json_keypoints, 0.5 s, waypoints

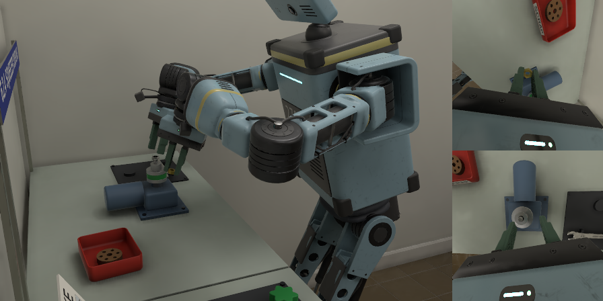R 500 -93 175, 29 12 -95, 37 -93 0, 48. L 475 120 186, 28 -8 -96, 88 -38 29, 16. Base. Camera 575 1161 570, -21 -93 -31, -98 22 0
{"right": {"points": [464.3, -108.0, 288.8, 486.9, -61.6, 175.2, 512.3, -125.0, 174.9]}, "left": {"points": [441.5, 130.6, 300.9, 491.3, 113.5, 191.5, 459.4, 127.3, 180.9]}, "base": [0.0, 0.0, 0.000]}

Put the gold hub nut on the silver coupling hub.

{"right": {"points": [463.0, -212.5, 279.5, 458.0, -161.5, 165.7, 512.9, -202.2, 165.6]}, "left": {"points": [489.8, -22.0, 308.7, 512.4, -30.7, 190.1, 483.6, -18.4, 187.9]}, "base": [-0.2, 0.0, 0.000]}
